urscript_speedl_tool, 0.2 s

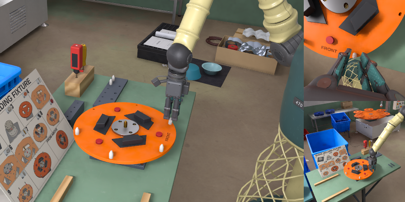R 140 773 1227, 0 100 -1, 21 1 98, 29. Base. Camera 911, 4 51 86, 100 -9 0

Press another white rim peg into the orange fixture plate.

speedl(in_tool([0.106, 0.109, -0.062, 0.00, 0.00, 0.00]), a=5)
rq_move(190)
set_base([0.000, 0.000, 0.00])
